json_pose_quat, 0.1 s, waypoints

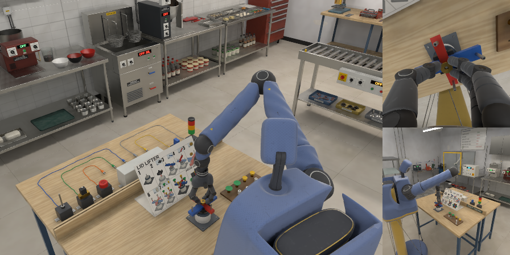R 534 -35 135, -1 -2 -100, -22 -98 3, 16, tips 0 -22 175, 15 12 177, -15 19 177. Base. Camera -509 672 1372, 72 -44 -53, -53 -85 -1
{"arm": {"position": [0.534, -0.035, 0.135], "rotation": [0.012, 0.994, -0.108, -0.002], "gripper": 0.016, "thumb": [0.000, -0.022, 0.175], "index": [0.015, 0.012, 0.177], "middle": [-0.015, 0.019, 0.177]}, "base": [0.000, 0.000, 0.000]}

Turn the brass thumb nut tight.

{"arm": {"position": [0.532, -0.035, 0.134], "rotation": [0.012, 0.887, -0.461, -0.006], "gripper": 0.001, "thumb": [0.000, 0.002, 0.165], "index": [0.015, -0.003, 0.170], "middle": [-0.015, 0.001, 0.170]}}
